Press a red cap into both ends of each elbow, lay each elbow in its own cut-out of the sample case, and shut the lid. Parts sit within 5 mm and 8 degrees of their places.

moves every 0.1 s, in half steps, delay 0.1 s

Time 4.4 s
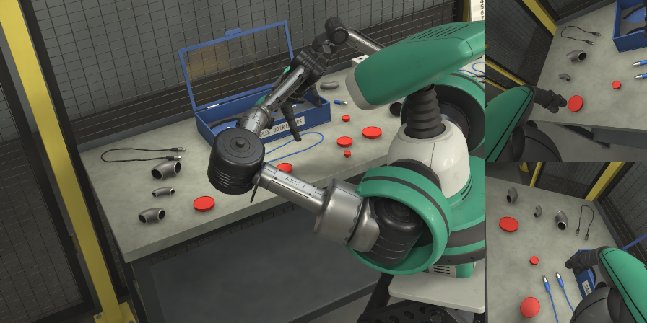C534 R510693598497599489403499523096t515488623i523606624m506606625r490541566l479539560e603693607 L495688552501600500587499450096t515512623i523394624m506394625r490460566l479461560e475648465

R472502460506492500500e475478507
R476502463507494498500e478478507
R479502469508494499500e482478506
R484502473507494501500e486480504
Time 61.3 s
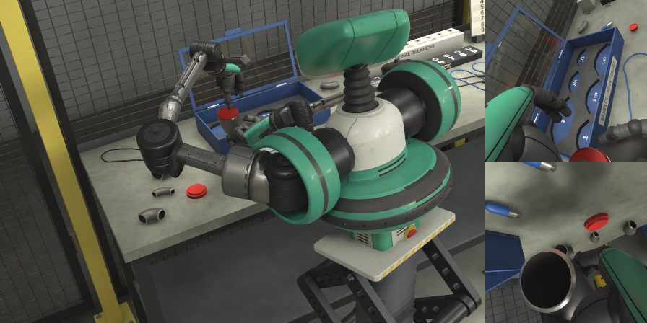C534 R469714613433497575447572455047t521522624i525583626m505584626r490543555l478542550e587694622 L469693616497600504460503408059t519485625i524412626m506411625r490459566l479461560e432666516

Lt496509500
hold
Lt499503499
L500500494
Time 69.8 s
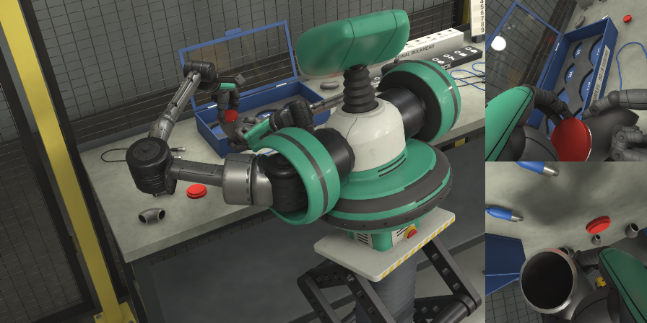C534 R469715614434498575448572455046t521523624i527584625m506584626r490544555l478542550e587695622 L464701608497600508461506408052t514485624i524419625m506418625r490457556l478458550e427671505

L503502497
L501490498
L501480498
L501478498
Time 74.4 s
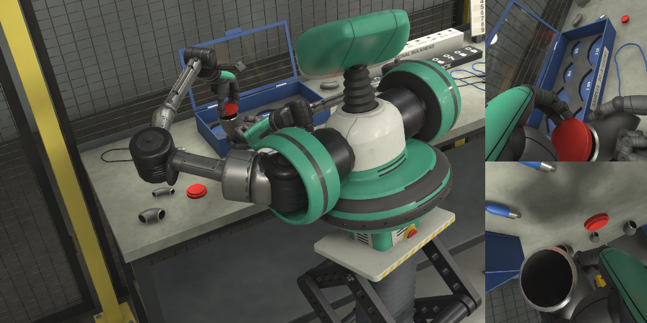C534 R469714613434498575447571455046t524523623i527584626m506583626r490543555l478542550e587695622 L465696608496600501460500408053t514486624i524419625m506417625r490457556l478458550e429667509

Rt495531489i496477496m500479494 Lm500508498
Lt501483498
Lt501484498i499508499m500508499
L501502498
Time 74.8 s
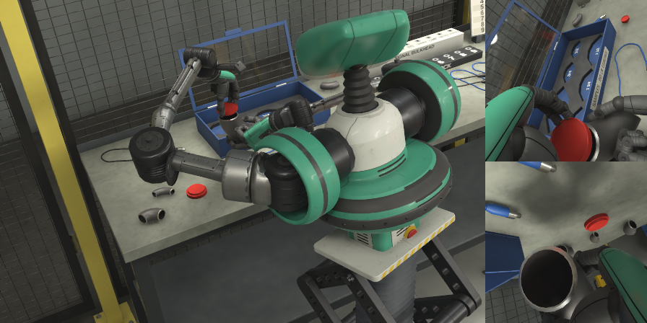C534 R469714613434498575447572455046t524523623i527584625m505583626r490543555l478542550e587695622 L465695608496600501460500408053t514486624i524419625m506417625r490457556l478458550e429667509

L500508500501500498500m500507499
L500512500503500497500
L501512498503500497500t501484498
L501510498
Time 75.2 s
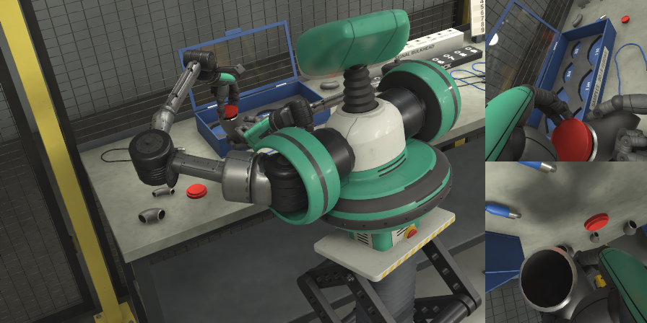C534 R469714613434498575447572455046t524523623i527584625m505583626r490543555l478542550e587695622 L465698608497600503460501408053t514487624i524419625m506417625r490457556l478458550e428669508

L501510498
L501506498
L501504498
hold
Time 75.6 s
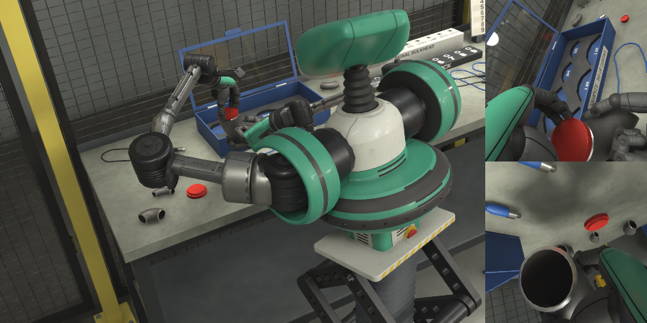C534 R469714613434498575447571455046t524523623i527584625m505583626r490543555l478542550e587695622 L465700608497600503460501408053t514487624i524419625m506417625r490457556l478458550e428670508

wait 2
Lt502476496i498512499m500511498r500500501l500500501
L501500498t503466492i498517497m500516496
L501508498
Rt494531489i496477497m500479495 L503518497t503465491i498518497m500517496r500500499
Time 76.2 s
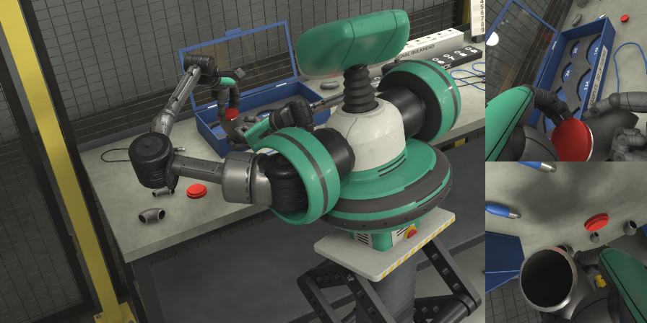C534 R469714613434498575447572455046t524523623i527584625m506584626r490543555l478542550e587695622 L465700608497600503461502408052t513486624i524420625m506418625r490457557l478458551e428670508

L503532497
L503544497t504465491e498512496
Rt496530489i495475496m500478493 L503546497
L504542495
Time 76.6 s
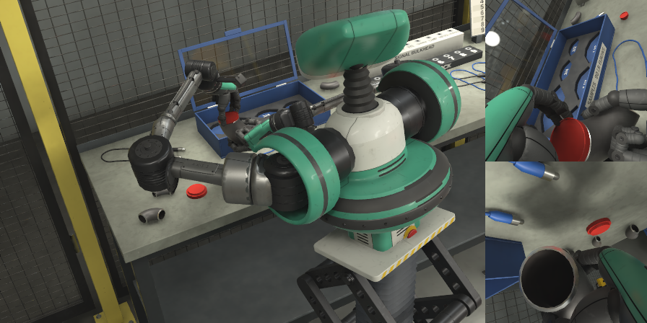C534 R470716614434499575448572455046t523524623i528585625m507585626r490543556l478542550e588695622 L465704608497600504461502408052t511486624i524420625m506418625r490457556l478458551e428671507

L504538495
L504530495
L502520494
L504506495
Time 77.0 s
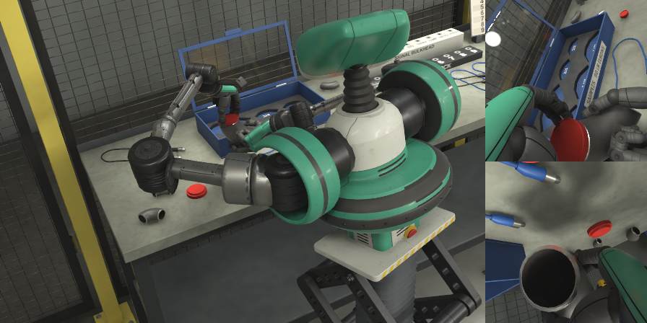C534 R470717613434499575448573455046t524525623i529586625m508586626r490543556l478542550e587695622 L465705608497600504461503408052t510486624i524421625m506418625r490457556l478458551e428672507

L503488497
L501472498
L501470498
L500474500
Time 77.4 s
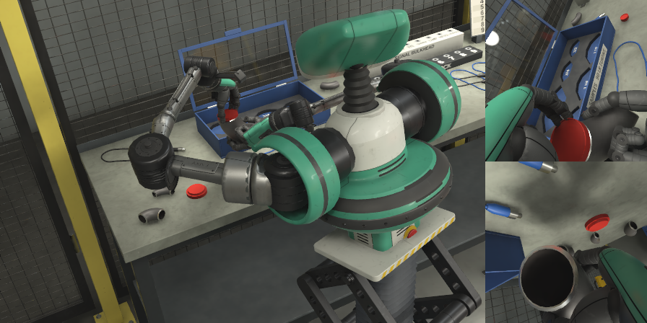C534 R469713613433497575447572455046t524524623i527585625m506584625r490543555l478542550e587694622 L465700608497600503461501408052t512486624i524420625m506418625r490457556l478458551e428670508

Rt496531490i496476497m500479495 L500482500
hold
L501498498
hold
Lt503468493i499516498m500515497l501500499
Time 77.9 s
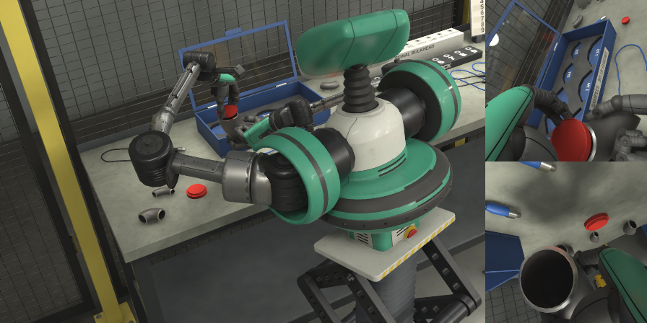C534 R469714613434497575447571455046t524523623i527584625m506583626r490543555l478542550e587694622 L465697608497600503460501408052t512486624i524420625m506418625r490457556l478458551e428669508

L501496498t502472494i499513498m500513497
L501494498500500503500t502475496i499512499m500512498
L501492498t502478496i498511499m500511498
L503492500500500503500t502479497i498510499m500510499
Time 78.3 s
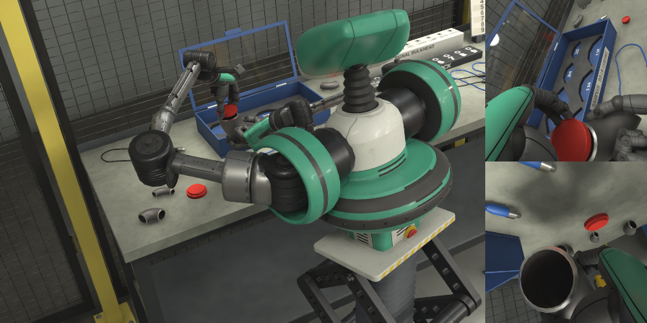C534 R469714613434498575447571455046t524523623i527584625m506583626r490543555l478542550e587694622 L465697608496600503460501408052t512486624i524420625m507418625r490457556l478458551e428668508

Rt495532489 Lt502480497i499509499m500509499
Lt502481497
Lt502482497
Lt501482498i499508499m500509498
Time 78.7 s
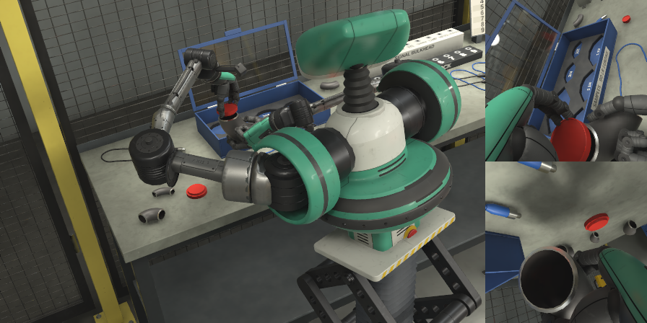C534 R469714613434498575447571455046t524523623i527584625m506583626r490543555l478542550e587694622 L465696608496600503461501408053t512486624i525420625m507417625r490457556l478458551e429668509

Lt501483498
L500502497m500508498
L501506496503500500500
L503510497504500501500
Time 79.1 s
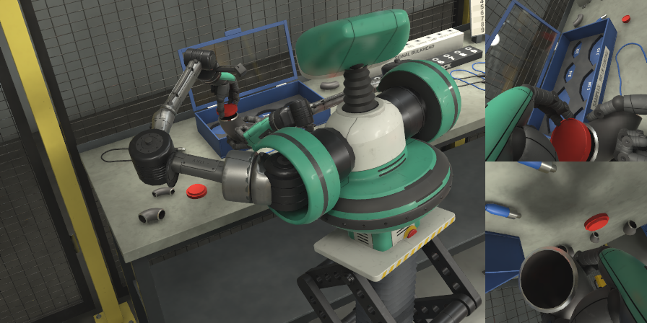C534 R469714614434498575447571455046t524523623i527584625m506583626r490543555l478542550e587694622 L465697608496600503461501408053t511487624i525420625m507418625r490457556l478458551e428669508

L501512498
L500510497e498498493
L501508498501500498500
L501504498
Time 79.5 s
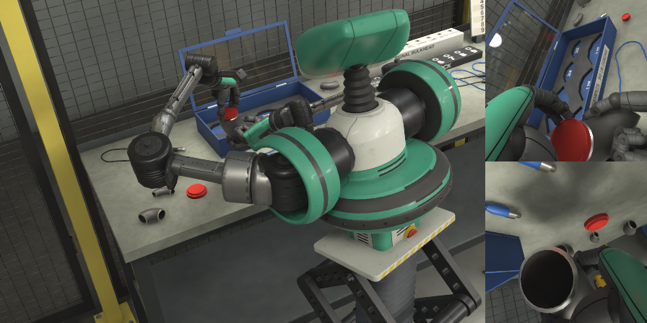C534 R469714614434498575447571455046t524523623i527584625m506583626r490543555l478542550e587694622 L465699608495600505461502408053t511487624i525420625m507418625r490457556l478458551e428669507

L501504498
hold
hold
hold
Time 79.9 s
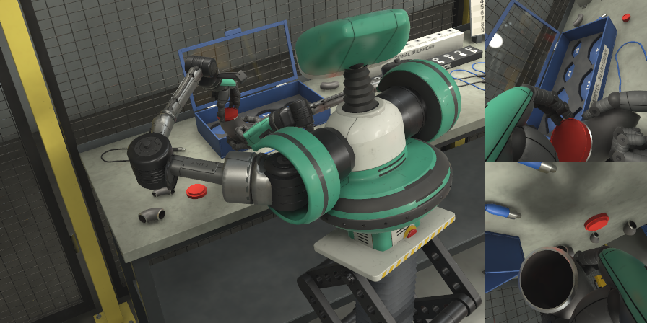C534 R469714613434498575447572455046t524523623i527584625m506583626r490543555l478542550e587694622 L465700608496600505460503408053t511487624i525420625m507417625r490457556l478458551e428669507

hold
Lt502487499i499506500m500506500
Lt500496500i500502500m500502500
L501500498t500501500i500499500m500499500
Lt500501500i500499500
Lt500502500i500498500m500498500
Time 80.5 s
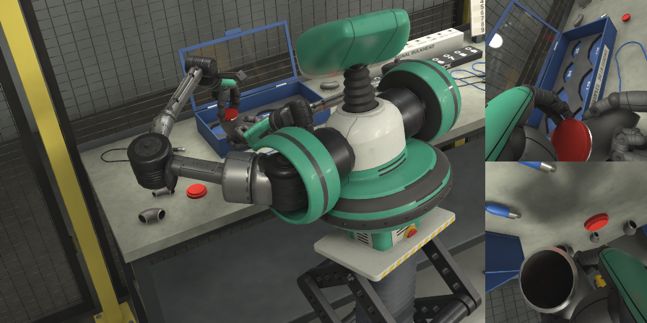C534 R469714613434498575447572455046t524523623i527584625m506583626r490543555l478542550e587694622 L465700608496600505460503408056t511488624i525419625m507416625r490457556l478458551e428669507

Lt500502500i500498500m500498500
L501498498t501506500i500494500m500495500r500501502l500501501
Lt502506500i499494500m500495500r500503503l501503503
Lt503504500m499498500r500502506l500501504
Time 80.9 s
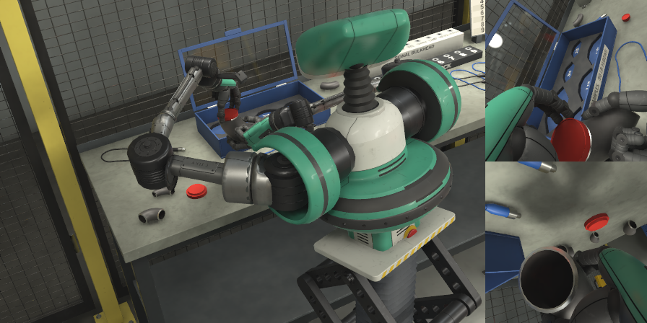C534 R469714613434498575447572455046t524523623i527584625m506583626r490543555l478542550e587694622 L465700608496600505460503408061t511491624i525416626m507414625r490458556l478458551e428669507

Lr500501504l500501503
Lt502500500r500500503l500500505
Lr500499504
Lr500500504l501500504
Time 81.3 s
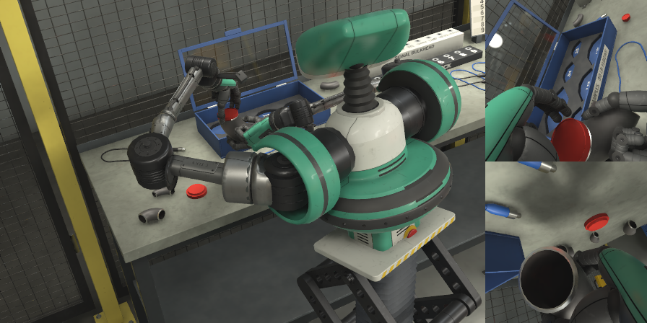C534 R469714613434498575447572455046t524523623i527584625m506583626r490543555l478542550e587694622 L465700608496600505460503408068t514495624i524412626m506411625r490460562l478461557e428669507

L501492498r500500502
L502484501r500500502
L503478508
L506476518
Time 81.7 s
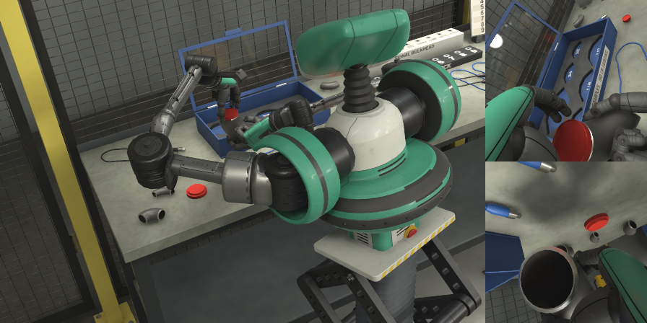C534 R469714613434498575447572455046t524523623i527584625m506583626r490543555l478542550e587694622 L465699608496600505460503408068t515495624i524412626m506411625r490460565l479461559e428669507

L512484532
L517496541
L514508533
L508516518
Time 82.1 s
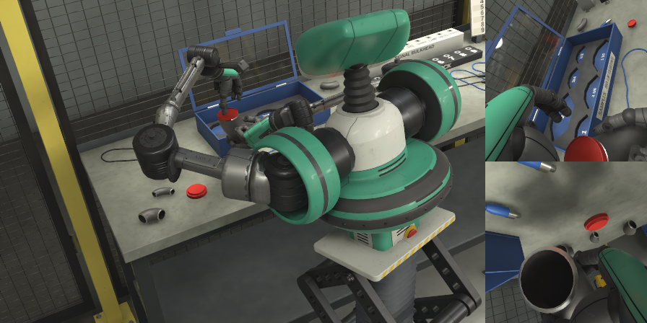C534 R469714613434498575447571455046t524523623i527584625m506583626r490543555l478542550e587694622 L468696616496600505460503408068t515495624i524412626m506411625r490460566l479461559e431668515

L503522505
L503526500
L503530497
Rt496530489i494476496m499478494 L503534497t502496501
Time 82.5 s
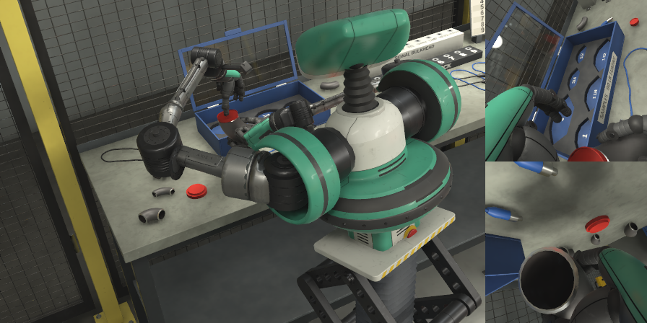C534 R469715613434498575447572455046t523523623i528584625m507584626r490543555l478542550e587695622 L468699617496600505460503408071t513498624i524412626m506411625r490460566l479461559e432669516

L503534497t503495501
L501532496t504493501
Lt506491501
L500526497t507490501
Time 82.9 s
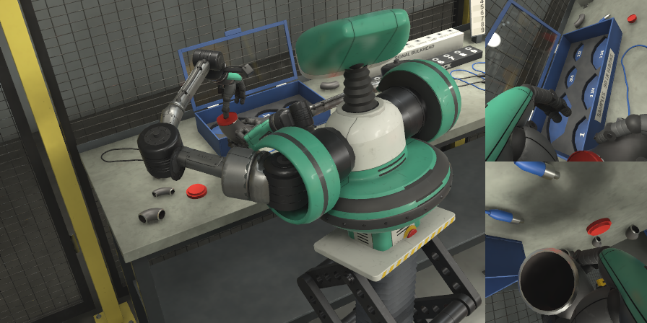C534 R469715613433498575448573456046t523524623i527585625m508585626r490544556l478542550e587694622 L468701617494600503460501408073t509500623i524412626m506411625r490460566l479461559e432670516

L501512498t511489502
L501500498t511489502e495498490
L501484498t512488501
L501470498t512488501
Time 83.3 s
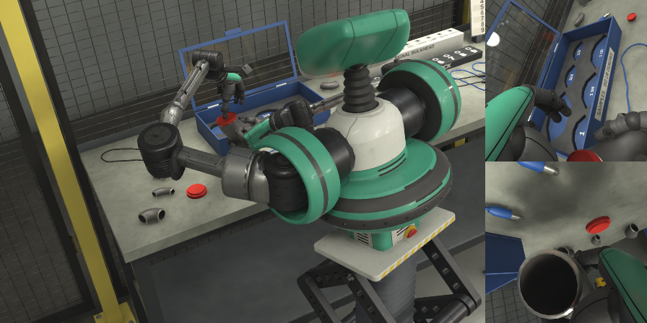C534 R469714613433497575447573456046t524524623i526584625m507584626r490543555l478542550e587694623 L468700617494600503460501408071t511498624i524412626m506411625r490460566l479461559e432668516

L503468497t511489500
L501474498
Lt496504500
L501494498t493508500
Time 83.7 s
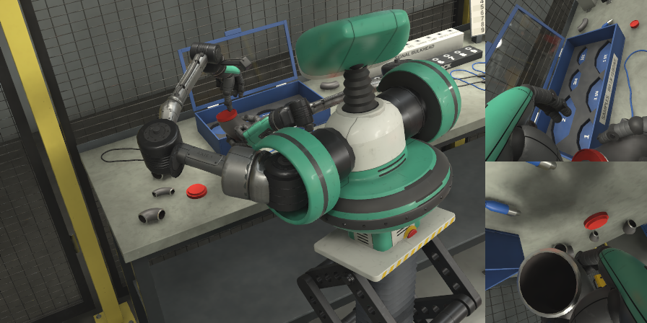C534 R469713613433497574446572455045t524523623i524583625m506583626r490543555l478542550e587694623 L468694617496600505460503408060t523486624i524412626m506411625r490460566l479461559e432666516

hold
hold
L495500493497500495500t499503500i500499500m500499500
Rt494531489i498477497m500480494 L489502485494500489500t499502500
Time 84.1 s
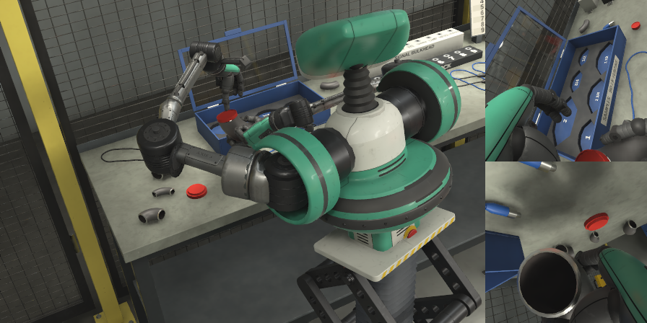C534 R469714613433497575447571455045t524523623i524583625m506583626r490543555l478542550e587694622 L468694617496600505460503408067t516494625i524412626m506411625r490460566l479461559e432666516

L480506475489500480500
L474508469485500474500
L476512469485500474500
L483516474487500478500
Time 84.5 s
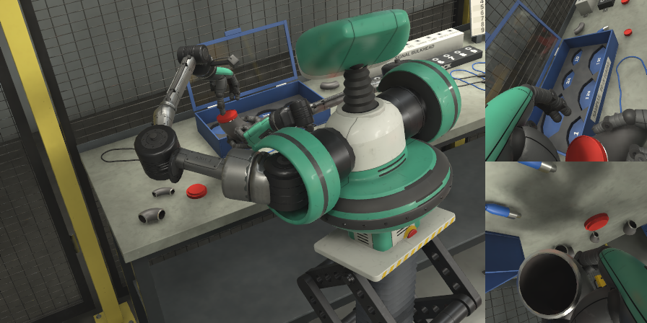C534 R469714613434498575447571455045t524522623i525583625m507582626r490543555l478542550e587695622 L465696613509600497461501408070t515496625i524411626m506411625r490460566l479461559e430670513

L492520482492500485500
L499522492495500493500
L504518495
L504510498
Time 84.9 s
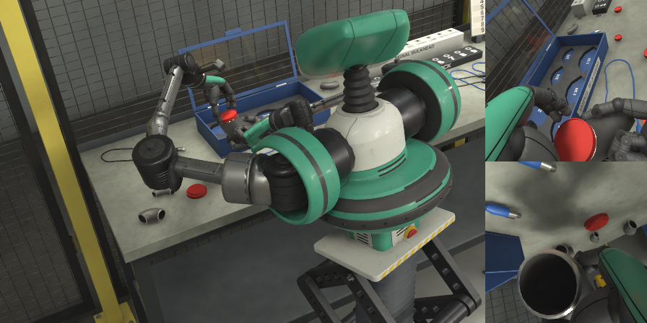C534 R469714613434498575447571455045t524522623i525583625m507582626r490543555l478542550e587695622 L463700608520597491461499408070t515496625i524411626m506411625r490460566l479461559e429674511

hold
L501500498
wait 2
Lt500496500i500504500m500505500
hold
Lt500496500i500504500m500505500
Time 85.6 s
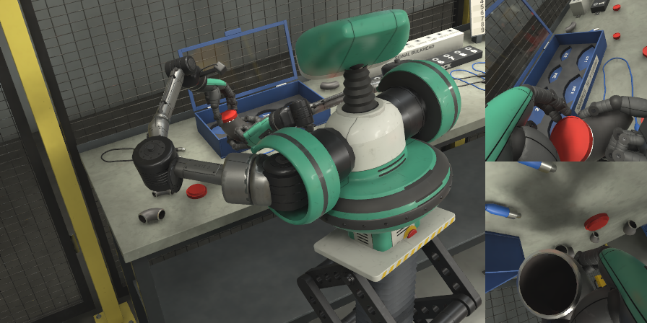C534 R469714613434498575447571455045t524522623i525583625m507582626r490543555l478542550e587695622 L463701608520597490461499408068t515495625i524412626m506412625r490460566l479461559e429674511

Lt500496500i500504500m501500500
Lt500496500i500505500m500499500
Lt500496500i499500500m500499500
Lt500496500i500499500
Lt500496500
Lt500496500
Rt494532489i497479497 Lt500496500
